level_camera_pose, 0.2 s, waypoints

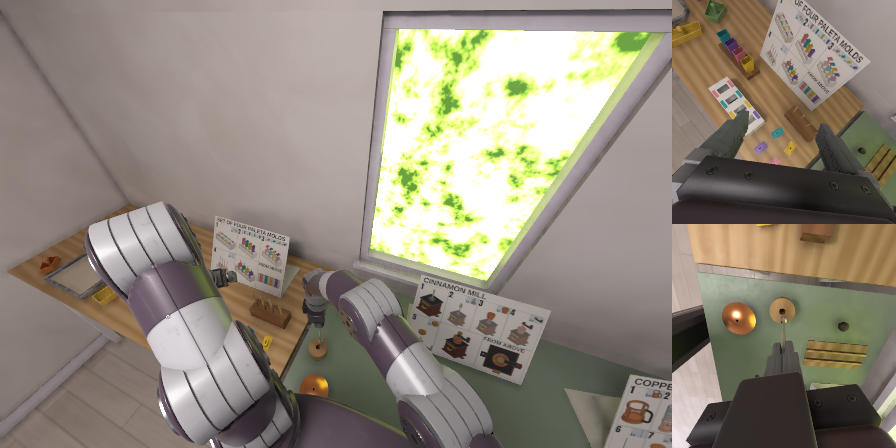R -55 775 401, -1 100 0, 9 0 100, 5. L -359 602 439, -21 79 57, 95 2 32, 94. Base. Camera 1865, 0 65 76, 100 0 0
R486694350499600500509500600005 L410651360479579557595502532094 B500500500

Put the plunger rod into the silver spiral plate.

R495689349500600499501501600000 L410650360
